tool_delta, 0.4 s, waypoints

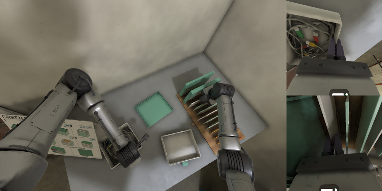R 372 742 315, -9 98 19, 43 21 -88, 8. L -57 718 1, 1 100 0, 57 0 -82, 3. Base. Head 17 66. Camera 816, 0 91 41, 100 0 0

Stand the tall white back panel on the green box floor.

R500500500500500500497 L500500499501500500498 B500500500
